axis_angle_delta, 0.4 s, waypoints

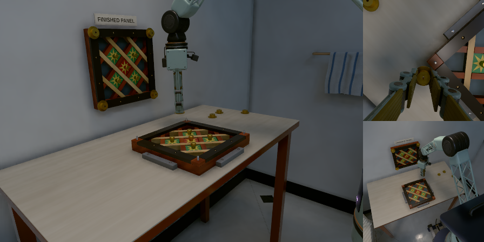R 808 85 99, 0 -2 -100, -64 77 -2, 27. Base. Camera 92 876 359, 64 -71 -29, -75 -66 -3

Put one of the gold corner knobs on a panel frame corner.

position: 0.0 0.3 -1.0; rotation: 0.65 0.16 0.74 1.4; gripper: 0.0
base: 0.0 0.0 0.0
